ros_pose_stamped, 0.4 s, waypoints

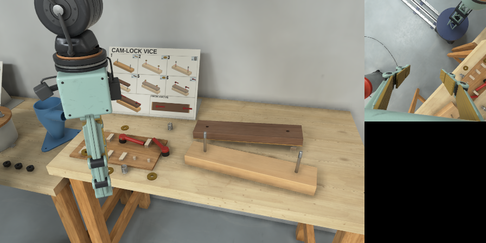R 662 61 1067, -2 -7 -100, -54 84 -5, 107. Camera 975 -330 1490, -25 80 -55, 96 27 -4
pose: {position: {x: 0.6624, y: 0.0609, z: 1.0670}, orientation: {x: 0.279, y: -0.960, z: 0.033, w: 0.018}}
gripper: {position: 0.1071}

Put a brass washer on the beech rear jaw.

pose: {position: {x: 0.6589, y: 0.1892, z: 0.9800}, orientation: {x: 0.515, y: -0.856, z: 0.039, w: 0.034}}
gripper: {position: 0.0638}
